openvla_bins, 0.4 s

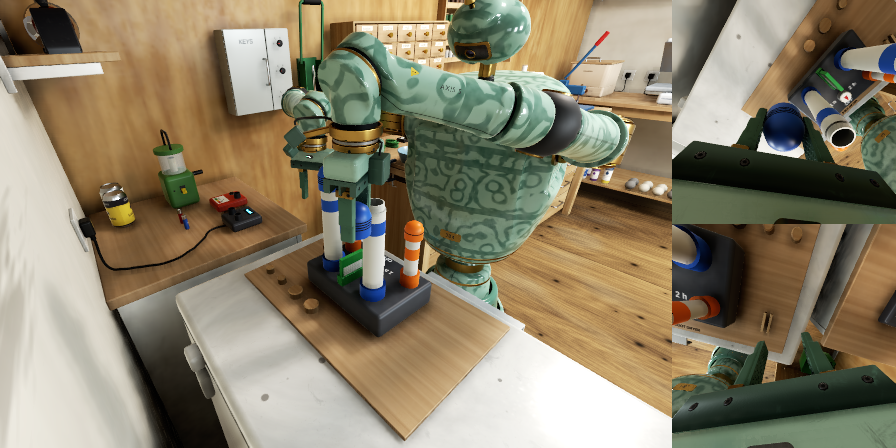R -55 -76 866, 0 91 42, -93 -16 34, 48. L 30 1 502, 3 87 50, 42 -46 78, 47. Camera 516, -4 -87 -49

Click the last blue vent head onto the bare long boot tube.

128 128 128 128 128 128 111 154 82 154 128 148 139 86
